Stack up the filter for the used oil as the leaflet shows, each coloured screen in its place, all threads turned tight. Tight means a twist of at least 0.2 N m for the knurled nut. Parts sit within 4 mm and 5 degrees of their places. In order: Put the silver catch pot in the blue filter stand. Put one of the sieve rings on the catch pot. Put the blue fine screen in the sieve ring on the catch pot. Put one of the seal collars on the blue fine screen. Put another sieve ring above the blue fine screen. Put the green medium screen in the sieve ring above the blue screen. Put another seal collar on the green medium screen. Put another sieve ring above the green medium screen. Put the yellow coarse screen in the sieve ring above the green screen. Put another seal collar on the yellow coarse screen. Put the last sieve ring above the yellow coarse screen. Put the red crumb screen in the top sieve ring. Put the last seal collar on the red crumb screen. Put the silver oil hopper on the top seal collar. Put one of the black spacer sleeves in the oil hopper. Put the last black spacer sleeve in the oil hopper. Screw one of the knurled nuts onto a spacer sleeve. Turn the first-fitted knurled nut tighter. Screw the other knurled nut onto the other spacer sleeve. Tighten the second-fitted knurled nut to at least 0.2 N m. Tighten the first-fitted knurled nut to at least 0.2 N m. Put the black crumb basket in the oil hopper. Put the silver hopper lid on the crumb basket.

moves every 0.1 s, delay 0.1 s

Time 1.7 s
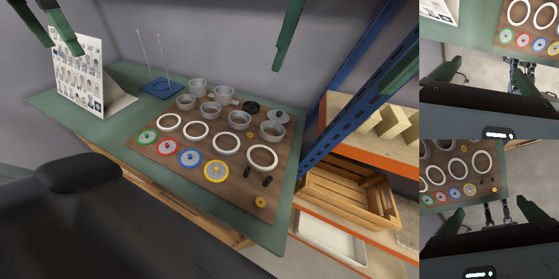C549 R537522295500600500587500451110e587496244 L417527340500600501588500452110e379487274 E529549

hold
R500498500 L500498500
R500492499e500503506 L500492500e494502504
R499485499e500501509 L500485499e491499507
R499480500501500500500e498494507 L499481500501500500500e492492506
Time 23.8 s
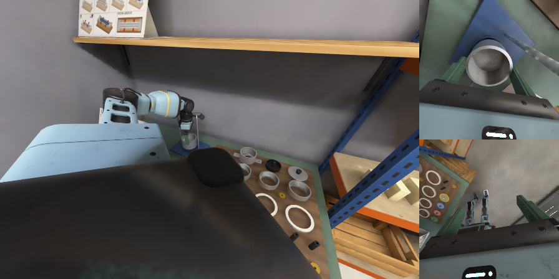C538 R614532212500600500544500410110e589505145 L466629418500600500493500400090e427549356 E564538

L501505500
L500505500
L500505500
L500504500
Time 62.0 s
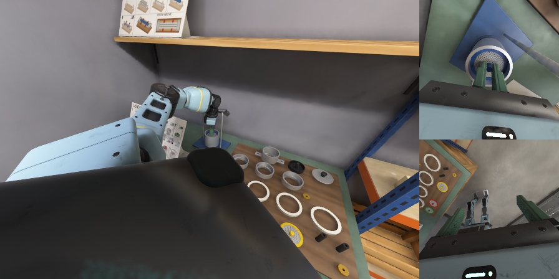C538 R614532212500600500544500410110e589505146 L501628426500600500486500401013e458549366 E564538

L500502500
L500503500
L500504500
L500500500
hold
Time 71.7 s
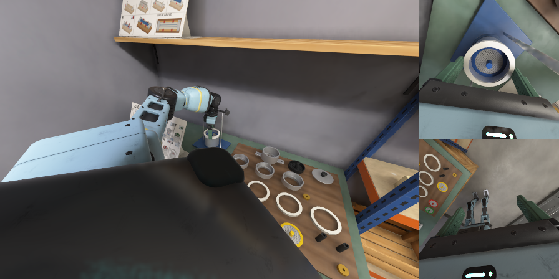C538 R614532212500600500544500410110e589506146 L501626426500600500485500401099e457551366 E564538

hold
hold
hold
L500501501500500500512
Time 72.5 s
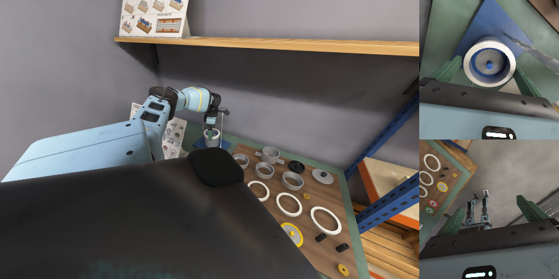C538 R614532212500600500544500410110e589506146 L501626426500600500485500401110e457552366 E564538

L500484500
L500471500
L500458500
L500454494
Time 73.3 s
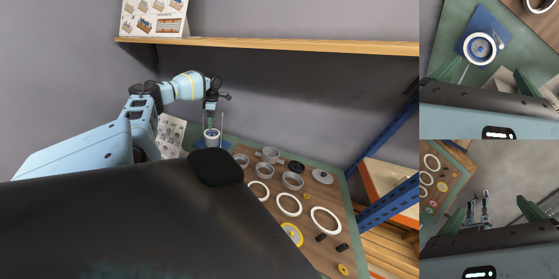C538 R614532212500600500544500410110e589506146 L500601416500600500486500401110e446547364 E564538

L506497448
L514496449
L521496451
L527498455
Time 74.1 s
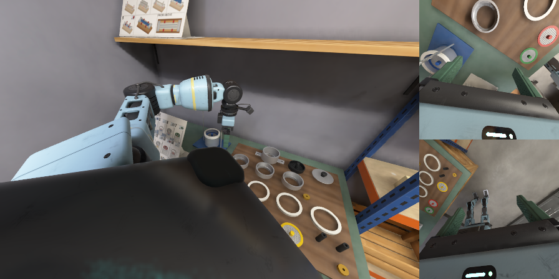C538 R614532212500600500544500410110e589506146 L520600379500600501485501401106e443548363 E564538

L547513483499500500500
L548512484
L548514484
L548513484
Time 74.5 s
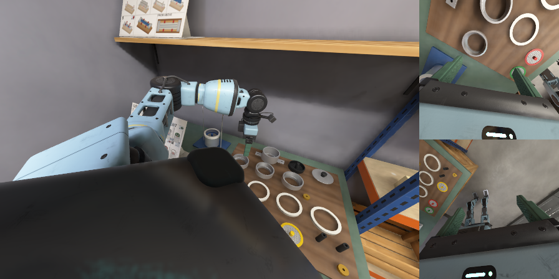C538 R614532212500600500544500410110e589505146 L542606371499600500486500401106e463543366 E564538

L548512484e548497495
L548512485e549498492
L548512485e548502489
L547513484e548505486
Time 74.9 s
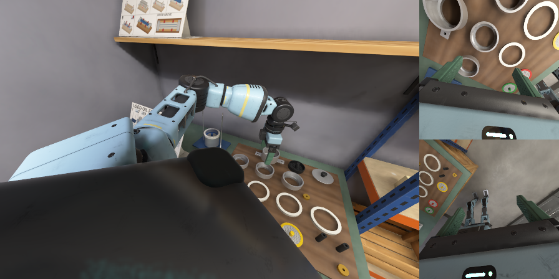C538 R614532212500600500544500410110e589505146 L563611364499600500485500401106e485542364 E564538

L547512484
L548513485
L549512485
L543517486
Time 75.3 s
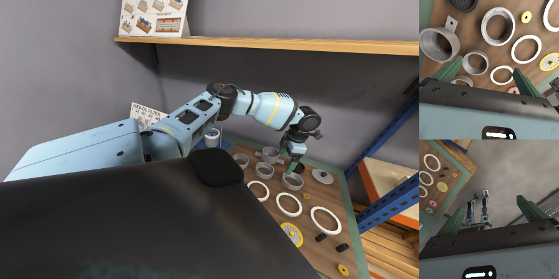C538 R614531212500600500544500410110e589505145 L584616357499600500485500401106e506545356 E564538

L533524489
L520525494
L508521498
L501513501
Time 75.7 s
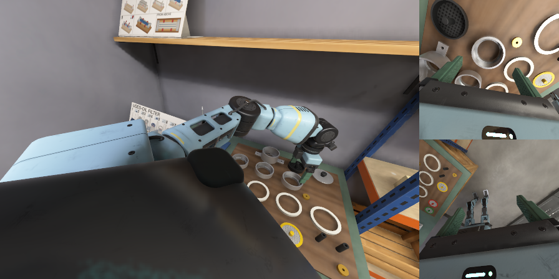C538 R614532212500600500544500410110e588505146 L596626353499600500486500401106e522553345 E564538

hold
hold
hold
L500509501e502502497
L501518501
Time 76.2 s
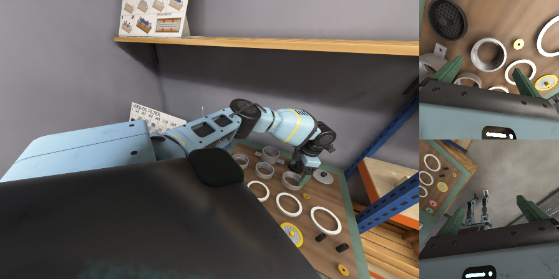C538 R614532212500600500544500410110e589505146 L596628353500600500485500401106e522555345 E564538

L502525501
L501528501
L501524500
L501515500
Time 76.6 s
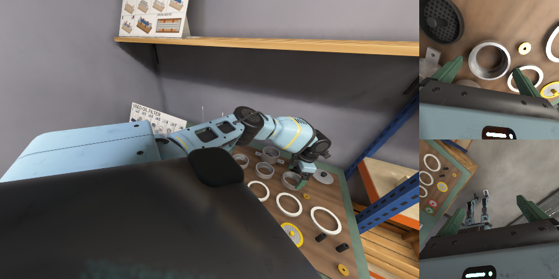C538 R614532212500600500544500410110e589506146 L597638354499600500485500401106e525560342 E564538

L500506500
L499502500
hold
L500500500500500500476
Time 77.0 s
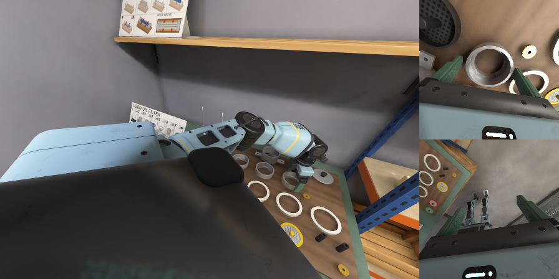C538 R614532212500600500544500410110e589505146 L597643354500600500485500401106e525563341 E564538

hold
hold
hold
L500498500
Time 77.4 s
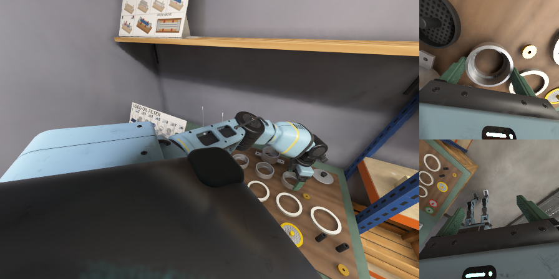C538 R614532212500600500544500410110e589505146 L597643354500600500485500401090e525563341 E564538

L500489500
L497477502500500500492
L485469507e481475521
L472467513
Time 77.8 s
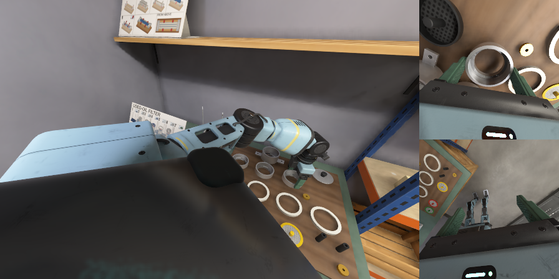C538 R614532212500600500544500410110e589505145 L597639354500600500485500401090e524560343 E564538

L461473518
L454481521
L451485523
L452485523e452487522
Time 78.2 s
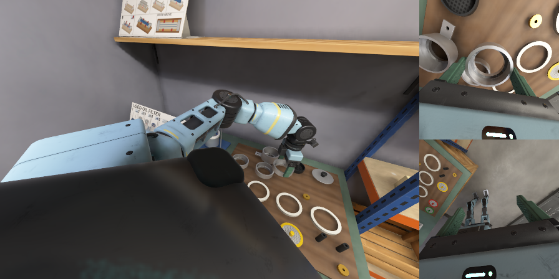C538 R614532212500600500544500410110e589505145 L581626361500600500485500401089e507550356 E564538

L453484522e452488517
L452485522e451492514
L452484523e451494511
L452486522e452496507
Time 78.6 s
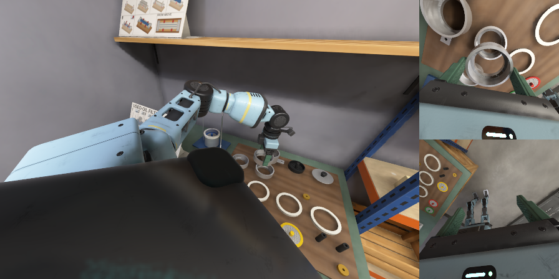C538 R614532212500600500544500410110e589505146 L560619371500600500485500401089e485546364 E564538

L453484522500500500500
L453484523
L452486523
L454484523
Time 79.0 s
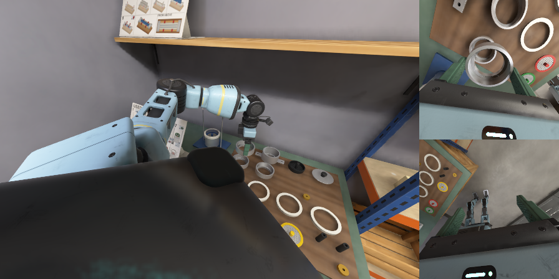C538 R614532212500600500544500410110e589506146 L538613381500600500485500401089e464545366 E564538

L454484522
L453485522
L455486522
L459488521
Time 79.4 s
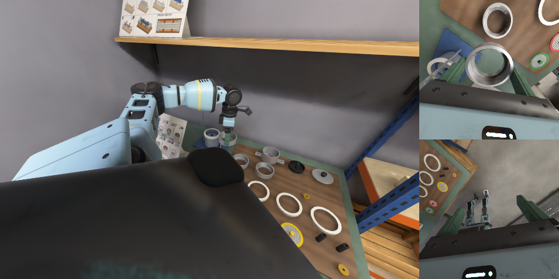C538 R614532212500600500544500410110e589506146 L520607390500600500485500401089e445547364 E564538

L471492515
L481496510
L484497511
L484496517
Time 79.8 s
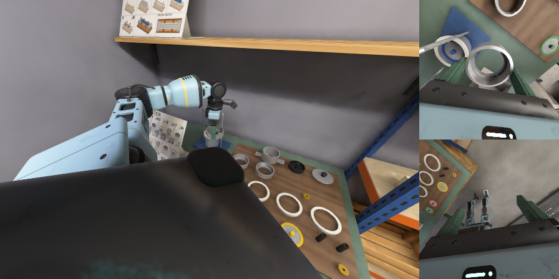C538 R614532212500600500544500410110e589506146 L503603398500600500485500401089e436549361 E564538

L489496532
L498498545
L505504550501500500500
L508511547
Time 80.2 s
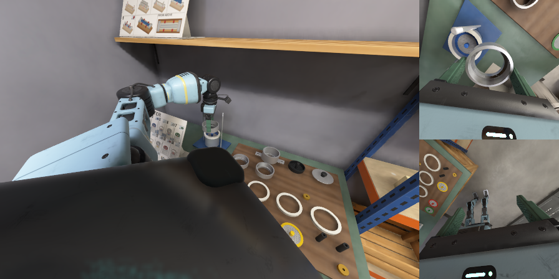C537 R614532212500600500544500410110e589506146 L498601408500600499485499401089e440548362 E564538

L507524533e533496508
L504534518
L501529508
L501519502
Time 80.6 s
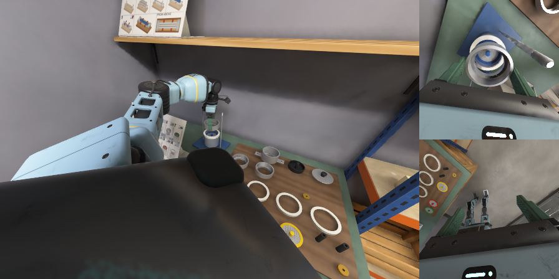C538 R614532212500600500544500410110e589505145 L500610425500600500485500401089e453547365 E564538

L501508500
hold
L500500499
hold
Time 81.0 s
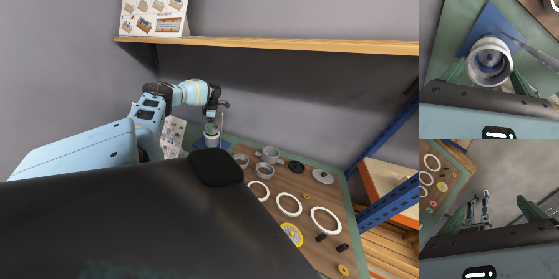C538 R614532212500600500544500410110e589505145 L500616426500600500485500401089e454548366 E564538

L500500500
L500502499
L500504498
L500505499
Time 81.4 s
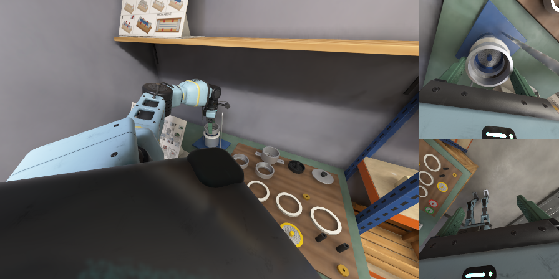C538 R614532212500600500544500410110e589505145 L501616426500600500485500401089e454548366 E564538

L500505500
L500505500
L500505500
L500505500
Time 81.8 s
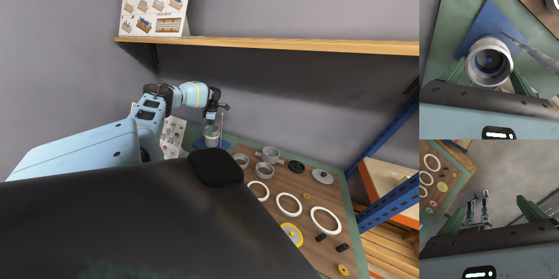C538 R614532212500600500544500410110e589505145 L500619426500600500485500401089e454549366 E564538

L500504500
L500503500
L500502500
hold
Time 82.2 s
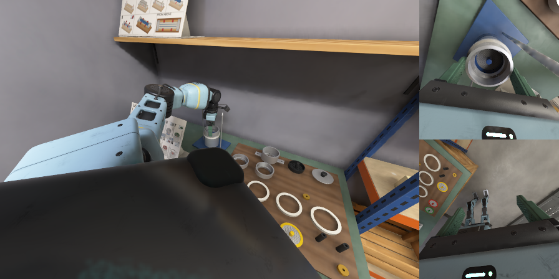C538 R614532212500600500544500410110e589505145 L501621426500600500485500401089e455549366 E564538

L499501500
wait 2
L500502500500500500517
hold
L500500500
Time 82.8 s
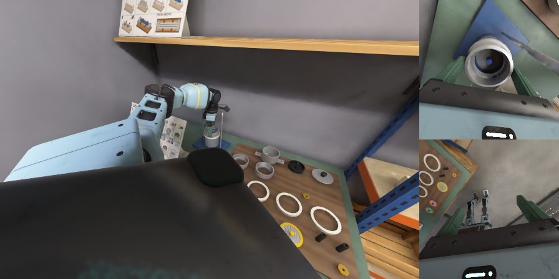C538 R614532212500600500544500410110e589505146 L500621426500600500485500401098e455549366 E564538

L500499500
L500494500
L500485500
L500472499
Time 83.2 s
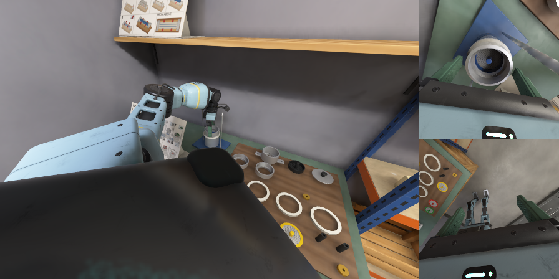C538 R614532212500600500544500410110e589505145 L500619426500600500485500401106e454549366 E564538

L500460497
L499460487
L497470472
L496484460500500501460
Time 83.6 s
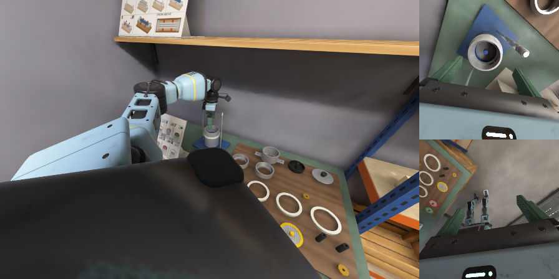C538 R614532212500600500544500410110e589505145 L500604421501600500485500401106e449547365 E564538

L496496453500500500460
L499504449499500500460
L502509449499500500460
L504512449499500500462
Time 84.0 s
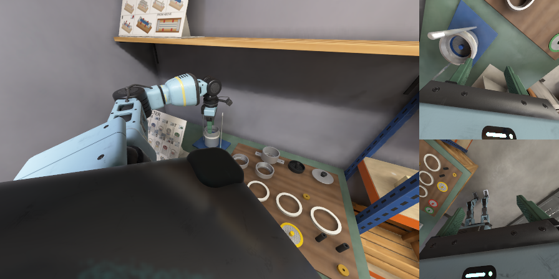C538 R614532212500600500544500410110e589505146 L499602401500600501485501401061e435549360 E564538

L505514449
L506515449
L506516450e493505495
L506516450e496505497
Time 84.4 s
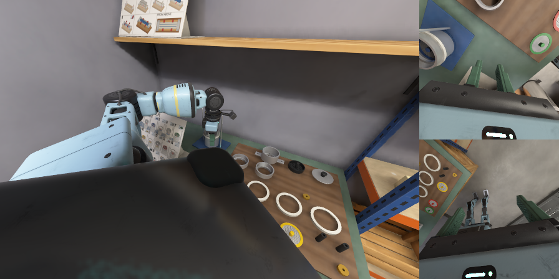C538 R614531212500600500544500410110e589505145 L502608379500600501486501401030e428551357 E564538

L507515451e500502499
L507513450e503499501
L506514450e507499503
L505515451
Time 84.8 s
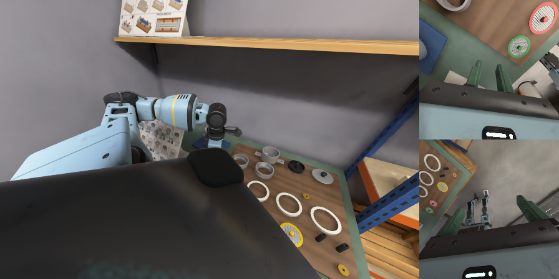C538 R613531212500600500544500410110e588505145 L505613360500600501486501401030e428552357 E564538

L506515451498500500500
L505518457
L503525468
L502526481
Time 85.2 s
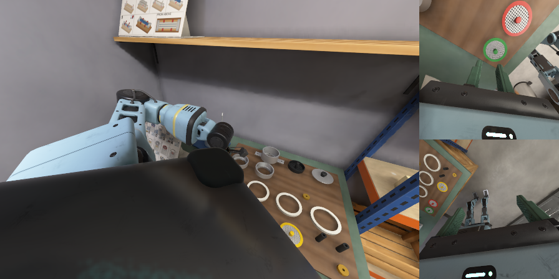C538 R614531212500600500544500410110e589505146 L508622338500600500486500401030e435551360 E564538

L501520492
L500512498
hold
hold
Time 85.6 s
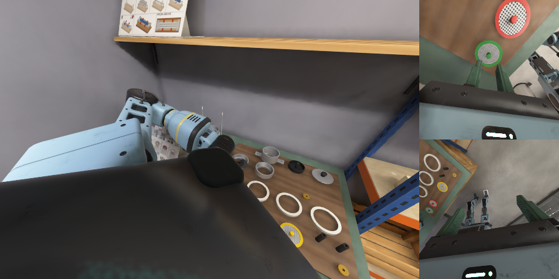C538 R614531212500600500544500410110e589505145 L508630334500600500486500401030e440552362 E564538

hold
hold
L500510501
L501520501
L501528501
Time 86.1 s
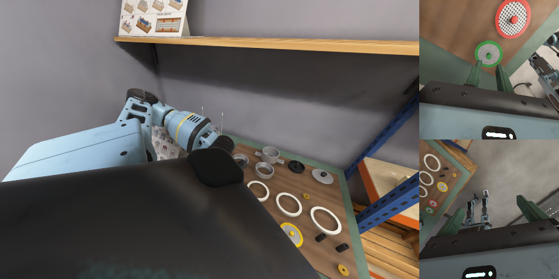C538 R614531212500600500544500410110e589505145 L508630334500600500485500401030e441552362 E564538

L500532501
L500526500
L500516500
L500507500
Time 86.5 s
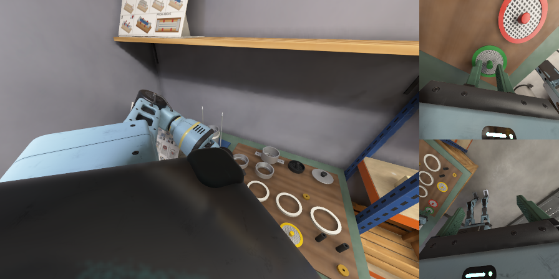C538 R614531212500600500544500410110e588505145 L508644335500600500485500401030e446554364 E564538

hold
hold
L500500500500500500477
hold
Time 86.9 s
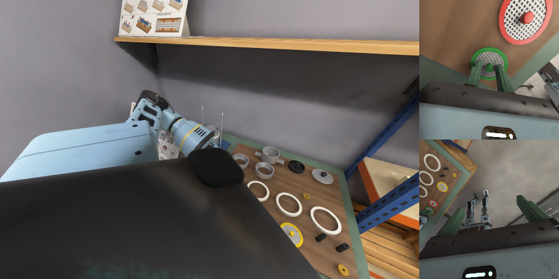C538 R614531212500600500544500410110e589505145 L508646335500600500485500401030e447555364 E564538

hold
hold
L500498500
L500488501
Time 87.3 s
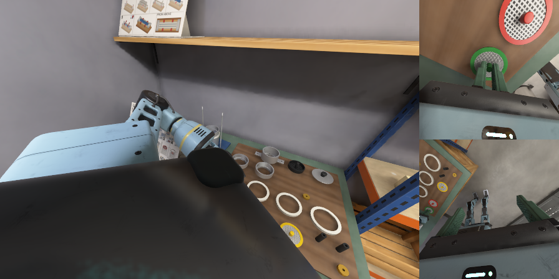C538 R614531212500600500544500410110e589505145 L508646335500600500485500401013e447555364 E564538

L500477504
L498468515
L497464528
L495468539
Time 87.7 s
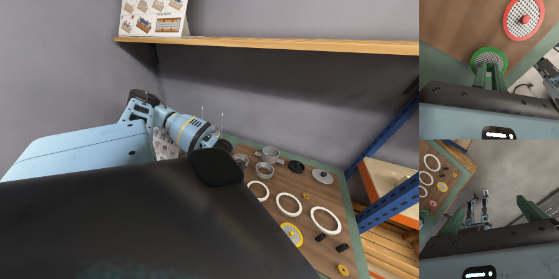C538 R614531212500600500544500410110e588505146 L508637338500600500485500401013e441553362 E564538

L494474546
L495477549
L495478550501500500500
L494477550
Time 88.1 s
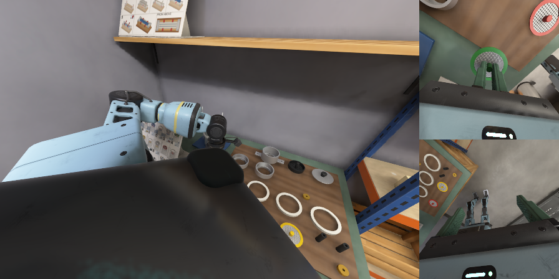C538 R614531212500600500544500410110e589505145 L505623359500600499485499401013e430552358 E564538

L493476550
L494477549
L494477550501499500500
L494477549
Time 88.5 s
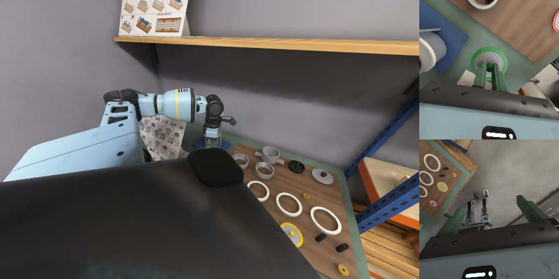C538 R614531212500600500544500410110e589505145 L502612381500600499486499401013e428551357 E564538

L495477550501500501500
L496480551
L498485552
L501492554e529492512
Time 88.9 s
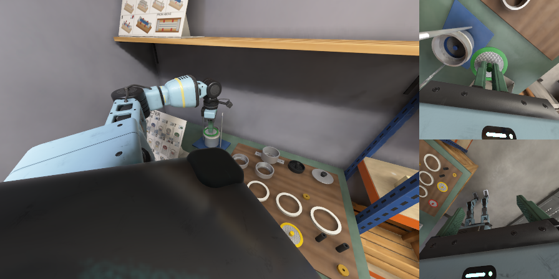C538 R614531212500600500544500410110e589505145 L499602403500600499486499401013e434549360 E564538

L503500553e537490511
L504514544
L503529530
L502528516
